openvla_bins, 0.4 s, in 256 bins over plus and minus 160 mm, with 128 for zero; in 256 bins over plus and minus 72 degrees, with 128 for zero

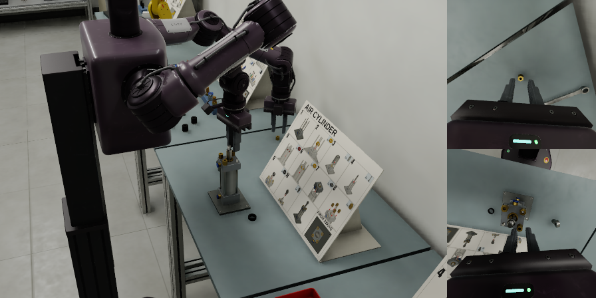R 30 -11 1527, 0 85 52, -57 -43 70, 18. L 205 -74 1897, 0 86 51, 96 14 -24, 27. Base. Camera 966, 0 -86 -52

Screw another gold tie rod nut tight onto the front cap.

128 128 128 127 51 82 42 128 128 128 128 128 128 63 128 128 128
